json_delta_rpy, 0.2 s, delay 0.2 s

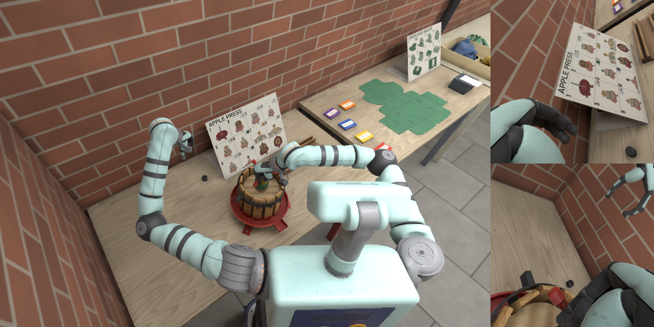R 433 148 263, 0 0 -100, 43 90 0, 0, tips 18 37 68, 15 38 104, 5 37 63. L 526 422 332, 0 0 -100, -96 29 0, 53, tips 13 -6 105, 18 -72 105, 3 -72 105. Base. Camera -179 249 1092, 64 -4 -76, -3 -100 3

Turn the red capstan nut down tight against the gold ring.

{"right": {"position": {"x": 33.7, "y": 0.0, "z": -0.9}, "index": {"index_x": -0.3, "index_y": 1.6, "index_z": 0.2}}}
